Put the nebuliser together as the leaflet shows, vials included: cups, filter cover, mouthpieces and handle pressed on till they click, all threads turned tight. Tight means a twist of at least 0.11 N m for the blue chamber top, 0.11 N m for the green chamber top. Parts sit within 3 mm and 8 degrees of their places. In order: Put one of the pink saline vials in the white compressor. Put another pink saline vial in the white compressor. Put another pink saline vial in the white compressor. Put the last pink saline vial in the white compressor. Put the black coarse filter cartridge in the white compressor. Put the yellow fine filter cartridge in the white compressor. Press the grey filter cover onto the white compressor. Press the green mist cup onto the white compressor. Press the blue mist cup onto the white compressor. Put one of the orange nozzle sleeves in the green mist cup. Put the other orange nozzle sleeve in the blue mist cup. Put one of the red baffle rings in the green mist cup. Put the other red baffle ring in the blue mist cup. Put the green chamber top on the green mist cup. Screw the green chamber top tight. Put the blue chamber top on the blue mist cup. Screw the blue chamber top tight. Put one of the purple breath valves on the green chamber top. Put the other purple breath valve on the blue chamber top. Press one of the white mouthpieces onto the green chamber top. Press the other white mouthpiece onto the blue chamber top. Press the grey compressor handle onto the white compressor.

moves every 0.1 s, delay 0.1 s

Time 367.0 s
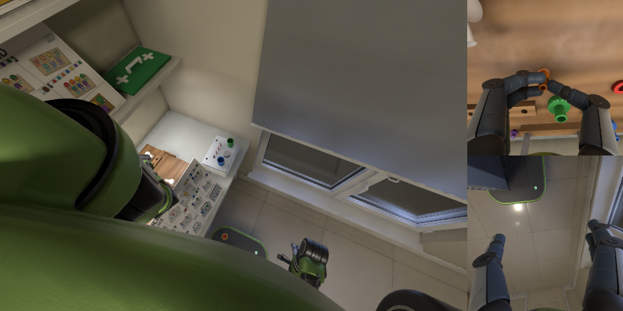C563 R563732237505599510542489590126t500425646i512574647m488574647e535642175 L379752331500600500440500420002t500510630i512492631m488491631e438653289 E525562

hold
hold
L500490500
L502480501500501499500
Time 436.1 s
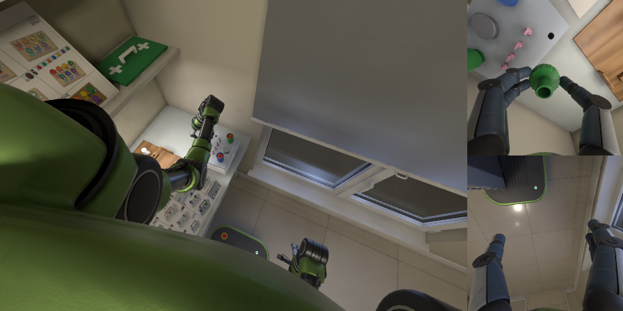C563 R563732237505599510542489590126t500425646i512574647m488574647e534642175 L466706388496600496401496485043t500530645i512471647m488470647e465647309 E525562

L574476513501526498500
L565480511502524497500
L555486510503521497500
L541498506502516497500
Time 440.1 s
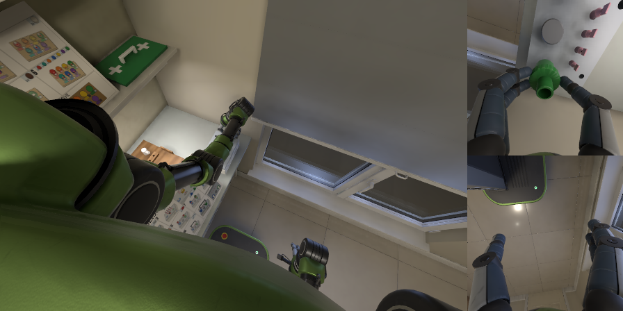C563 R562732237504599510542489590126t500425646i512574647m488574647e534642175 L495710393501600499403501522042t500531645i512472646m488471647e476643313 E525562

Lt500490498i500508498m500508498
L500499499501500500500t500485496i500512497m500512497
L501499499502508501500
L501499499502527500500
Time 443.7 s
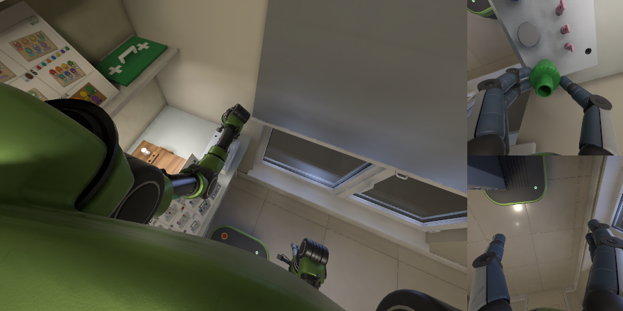C563 R562732237504599510542489590126t500425646i512574647m488574647e534642174 L496711393500600498452502588041t500530645i512472646m488472646e469650299 E525562

L499497498502568499500t500489498i500508499m500507499
L499498499503548499500t500497500i500502500m500502500
L498498500503527499500t500501500i500499500m500499500
Lt500502500i500498500m500498500
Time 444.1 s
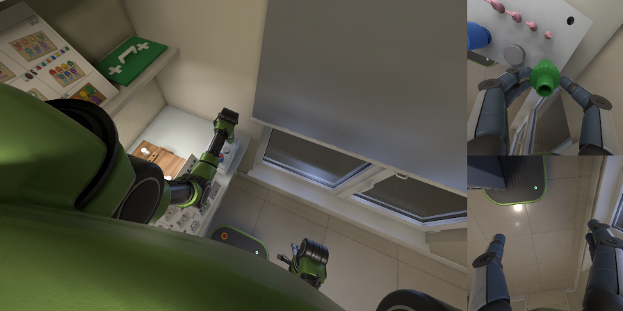C563 R562732237504599510542489590126t500425646i512574647m488574647e534642174 L496710393500600499510501600043t500532645i512471647m488472646e465652295 E525562

L499499500501499500500t500502500i500497500m500497500
L499499500500478500500
L500499499500457500500
L500499499500441500500i500498500m500498500
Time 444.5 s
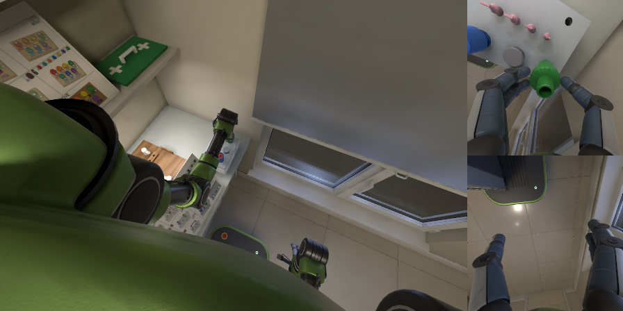C563 R563732237504599510542489590126t500425646i512574647m488574647e534642175 L496710393500600499493501600048t500534645i512469647m488469646e466652295 E525562

L500499500501432500500
L501499501501427501500
L500498501501426501500
L500498501501425501500
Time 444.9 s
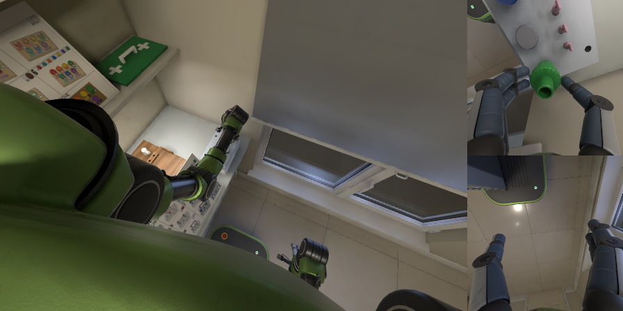C563 R563732237504599510542489590126t500425646i512574647m488574647e534642175 L496711393501600499426501567049t500534645i512467647m488468646e472648304 E525562

L499498500500425501500m500499500
L499498500500425501500t500501500i500499500
L499498499499428501500t500497500i500503500m500503500
L499498499499446501500t500495500i500505500m500505500
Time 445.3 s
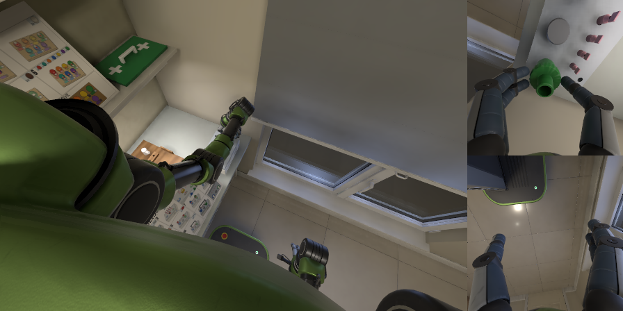C563 R562732237504599510542489590126t500425646i512574647m488574647e534642175 L496711394501600501400501490049t500534645i512467647m488467646e478640317 E525562

L499497498499471501500
L499498498499507501500t500498500i500501500m500501500
L500498498499539500500t500494498i500504499m500503499
L500499498499560500500t500488496i500509497m500507498
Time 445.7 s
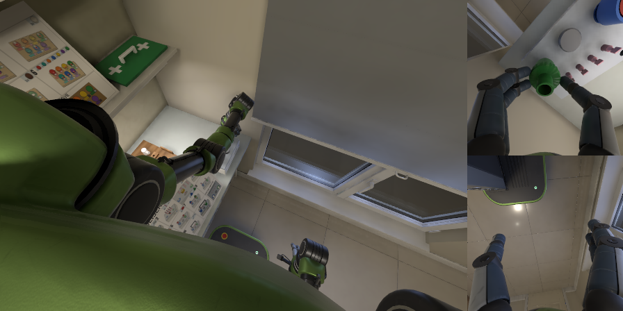C563 R562732237504599510542489590126t500425646i512574647m488574647e534642174 L496710393500600500402500481044t500531646i512470647m488471646e478638318 E525562

L500499498500570500500t500485496i500512497m500510498
L500498498500574501500m500509498
L499498498501576501500t500485496i500513497m500510498
L499498498501576501500
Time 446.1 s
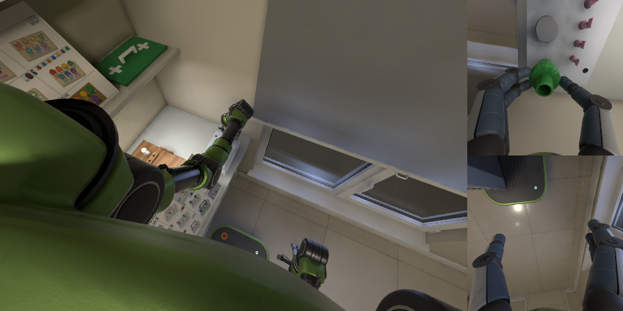C563 R562732237504599510542489590126t500425646i512574647m488574647e534642174 L496711393501600499417501556041t500530645i512471646m488472646e473647306 E525562

L498498497502575500500
L498498498502574500500
L498497498502572500500
L498497499503554500500
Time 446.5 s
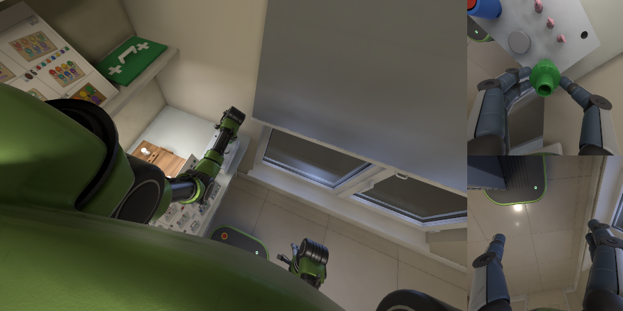C563 R562732237504599510542489590126t500425646i512574647m488574647e534642174 L496711393500600498485502599041t500530645i512471646m488473646e467652296 E525562

L497497500503532499500
hold
hold
L498497500501502500500
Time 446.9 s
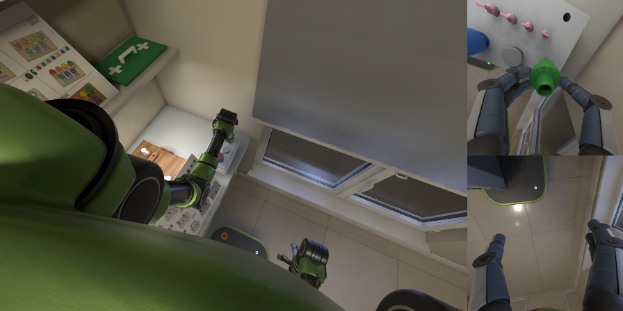C563 R562732237504599510542489590126t500425646i512574647m488574647e534642174 L496711393501600500512500599041t500530645i512471646m488473646e464652294 E525562

L498497499
hold
L499499499500500500500
hold
hold
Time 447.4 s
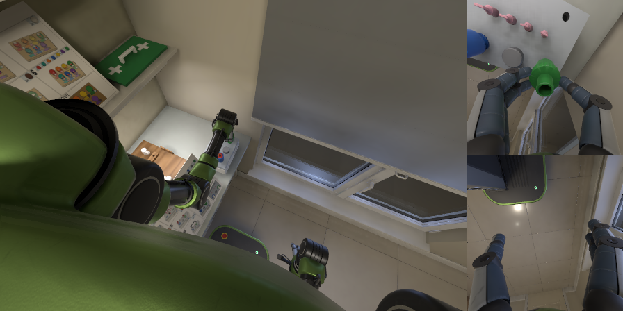C563 R562732237504599510542489590126t500425646i512574647m488574647e534642174 L496711393500600500512500599041t500530645i512471646m488473646e465652294 E525562

hold
L498498499t500489498i500508499m500506499
L498498499501501500500t500497500i500502500m500502500
Lt500501500i500499500m500499500
L498498499500497500500t500502500i500498500m500498500
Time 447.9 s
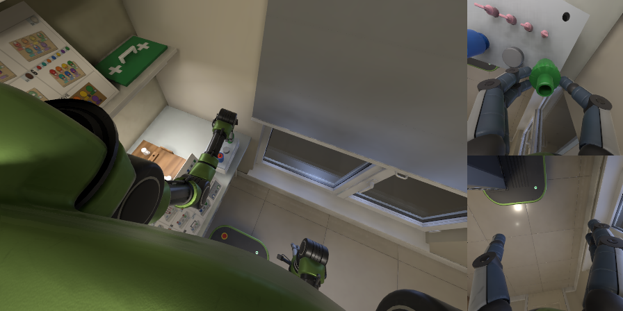C563 R562732237504599510542489590126t500425646i512574647m488574647e534642175 L496711393500600500513500599043t500532645i512471647m488472646e464652294 E525562

L498499499500479500500t500502500i500497500m500497500
L498499499500459500500
L500499499500442500500
L500499500501433501500
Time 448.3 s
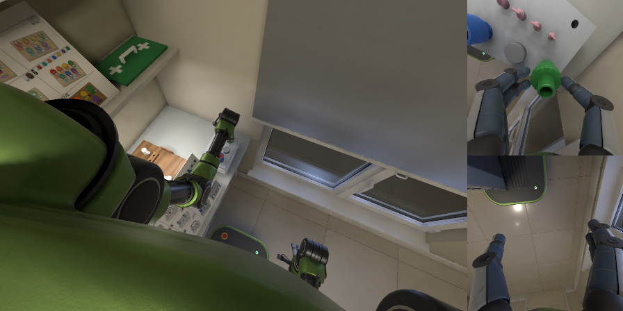C563 R563732237505599510542489590126t500425646i512574647m488574647e535642175 L496711393501600499478501598048t500534645i512468647m488470646e467652296 E525562

L501498500501428501500t500500499
L500498501501426501500
L500498501501425501500
L499498501500425502500
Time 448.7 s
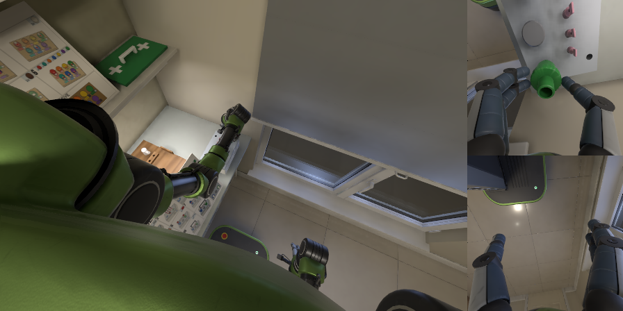C563 R562732237504599510542489590126t500425646i512574647m488574647e534642175 L496711393502600500414501552049t500534644i512468647m488469646e473647306 E525562

L499498500500425502500t500499500i500499500m500498500
L499498500499427501500t500499501i500503500m500502500
L499497499499444501500t500496501i500505500m500503500
Lm500504500
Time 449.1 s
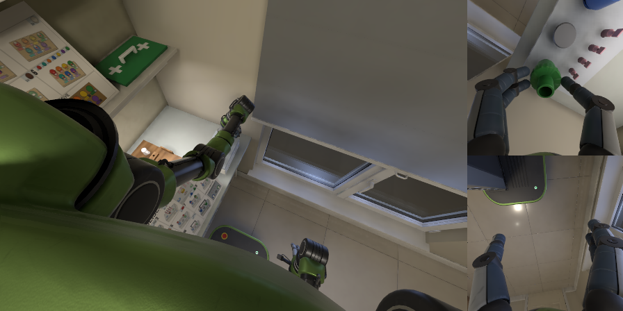C563 R562732237504599510542489590126t500425646i512574647m488574647e534642174 L496711394500600501403501476046t500533645i512470647m488470646e478638320 E525562

L499498498499504500500t500499500i500501500m500500501
L499499498500536500500t500495499i500503499m500503499
L500499498500559500500t500489497i500508498m500508498
L500499498500570500500t500485496i500512497m500511497
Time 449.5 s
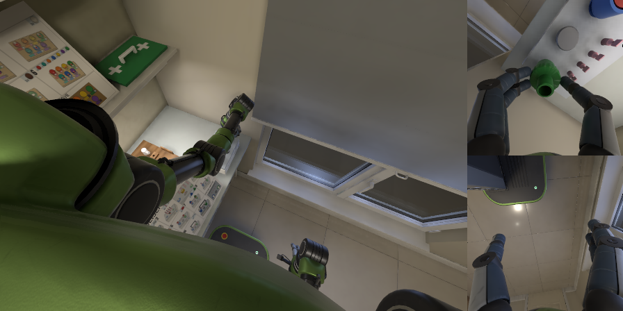C563 R562732237504599510542489590126t500425646i512574647m488574647e534642174 L496711393501600500400501497043t500531645i512471646m488472646e477640316 E525562

L499498498500574501500
L499498498501575501500t500485496i500512497m500511497
L499498498501575501500
L499498498502575500500
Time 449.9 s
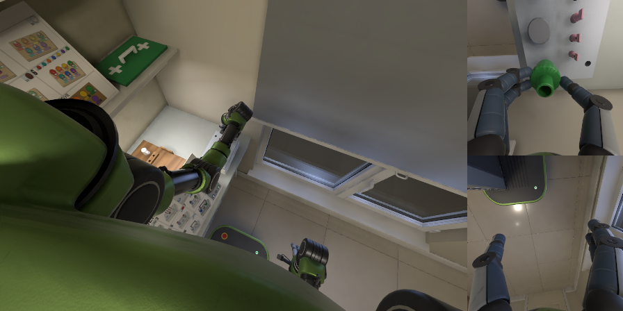C563 R562732237504599510542489590126t500425646i512574647m488574647e534642174 L496711393501600499429501571041t500531645i512472646m488472646e472648303 E525562

L499498498502574500500m500511498
L499498499502572499500t500486497i500510498m500510498
L499498499502556499500t500494499i500504499m500504499
L499498500502535499500t500499500i500499500m500499500
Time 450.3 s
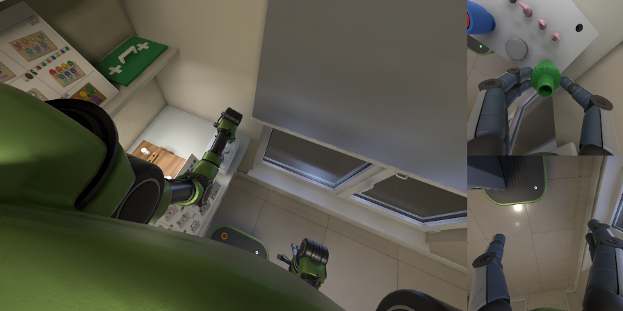C563 R562732237504599510542489590126t500425646i512574647m488574647e534642174 L496711393500600498499502600042t500532645i512473646m488473646e466652295 E525562

Lt500501500i500498500m500498500
L499499500501505499500t500502500i500497500m500497500
L500499499501486500500t500502500
L500499499500465500500m500498500
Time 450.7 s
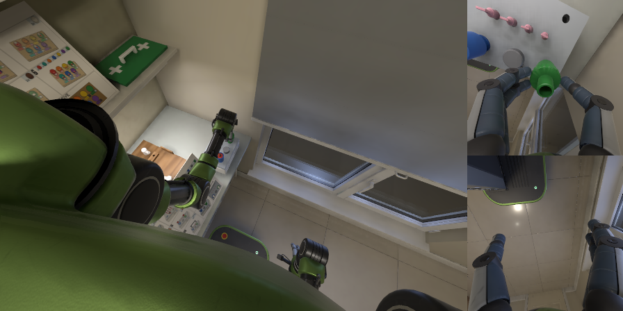C563 R563732237504599510542489590126t500425646i512574647m488574647e534642175 L495711393500600500510500600047t500534645i512470646m488470646e465652295 E525562

L501499499500446500500
L500499500500434500500
L500499500501429501500
L500498501501426501500
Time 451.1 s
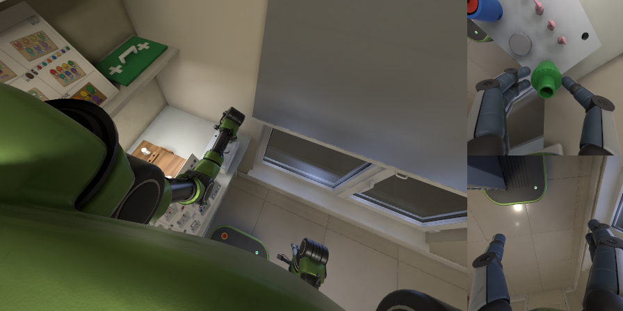C563 R563732237504599510542489590126t500425646i512574647m488574647e534642175 L496711393501600499448502585049t500535645i512469646m488469646e469650300 E525562

L500498501501426501500t500499500i500498500m500499500
L500498501501425501500
L499498500500425502500i500498500m500498500
L499498499499425502500
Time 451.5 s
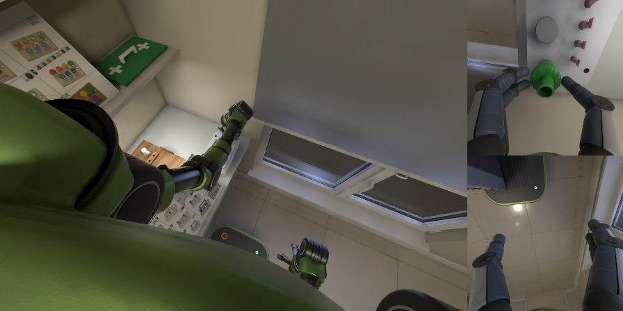C563 R562732237504599510542489590126t500425646i512574647m488574647e534642175 L496711393502600501402501519049t500534645i512468646m488468646e476643312 E525562

L498497499499438502500t500496500i500505500m500504500
L498497498499460501500i500505500
L499498498499493500500t500495500
L500499499499527500500t500497500i500501500m500501500
